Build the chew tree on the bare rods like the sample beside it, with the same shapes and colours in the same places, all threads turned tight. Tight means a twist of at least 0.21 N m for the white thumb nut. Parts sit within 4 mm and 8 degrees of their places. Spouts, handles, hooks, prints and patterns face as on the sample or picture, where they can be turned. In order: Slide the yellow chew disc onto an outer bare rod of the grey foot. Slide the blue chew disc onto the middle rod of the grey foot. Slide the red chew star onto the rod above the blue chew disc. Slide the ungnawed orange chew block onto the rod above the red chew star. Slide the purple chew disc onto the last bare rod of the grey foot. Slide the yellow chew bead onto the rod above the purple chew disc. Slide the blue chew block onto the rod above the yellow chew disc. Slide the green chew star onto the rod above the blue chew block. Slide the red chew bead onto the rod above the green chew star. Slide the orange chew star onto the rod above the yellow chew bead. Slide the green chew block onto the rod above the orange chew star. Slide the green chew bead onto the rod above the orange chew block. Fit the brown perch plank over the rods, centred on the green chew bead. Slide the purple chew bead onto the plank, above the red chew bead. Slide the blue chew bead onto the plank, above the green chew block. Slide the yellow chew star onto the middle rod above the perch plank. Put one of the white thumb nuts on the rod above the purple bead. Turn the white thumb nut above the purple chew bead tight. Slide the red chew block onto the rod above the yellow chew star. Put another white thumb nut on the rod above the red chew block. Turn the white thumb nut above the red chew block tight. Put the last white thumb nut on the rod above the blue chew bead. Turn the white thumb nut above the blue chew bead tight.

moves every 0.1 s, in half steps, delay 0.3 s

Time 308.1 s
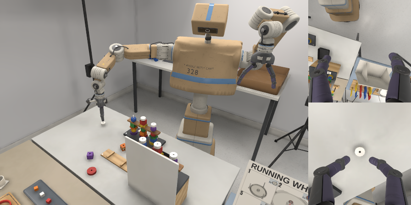C530 R418692541500600500478500598042t500470646i500529646e443596582 L617597472499600497596500472126t500575646i500426647e654534516

hold
hold
R504496500
hold
hold
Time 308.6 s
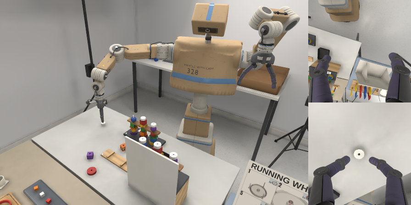C530 R418693541500600500477500597042t500470646i500529646e443596582 L617597472499600497596500472126t500575646i500426647e654534516

R504496500
hold
R504498502
R502510502
R502522502
R502528500
R502528500
R504524500
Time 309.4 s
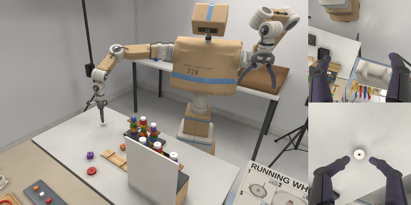C530 R418695541500600500477500597042t500470646i500529646e443597581 L617597472499600497596500472126t500575646i500426647e654534516

R502520502
R502510502
hold
hold
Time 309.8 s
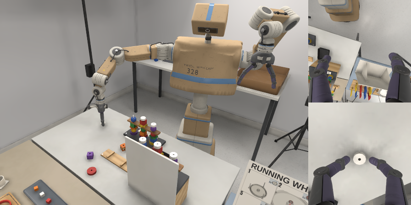C530 R418701541500600500477500597042t500470646i500529646e444600579 L617597472499600497596500472126t500575646i500426647e654534516

hold
Rt500511500i500489500
Rt500503499i500495499
Rt500503500i500497500
Rt500504500i500496500
Rt500503501
